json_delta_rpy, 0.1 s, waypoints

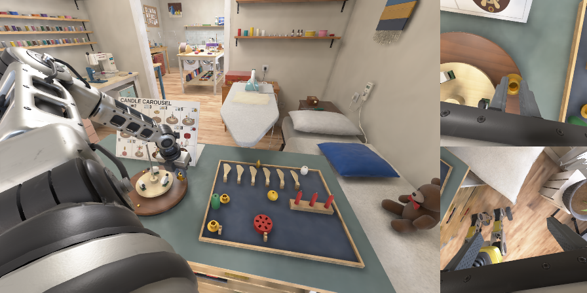R 300 -320 454, 0 0 -100, 0 -100 0, 110. L 306 559 65, 22 14 -97, 55 -84 1, 19. Base. Head 50 34. Camera 97 68 538, 53 63 -56, 77 -64 0

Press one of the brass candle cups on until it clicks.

{"right": {"position": {"x": -0.6, "y": -0.3, "z": 0.2}}, "left": {"position": {"x": 0.3, "y": 0.9, "z": -9.4}, "rotation": {"roll": 0.4, "pitch": 0.3, "yaw": -0.1}, "grip": 0.00}, "head": {"pan": -0.5, "tilt": 0.0}}
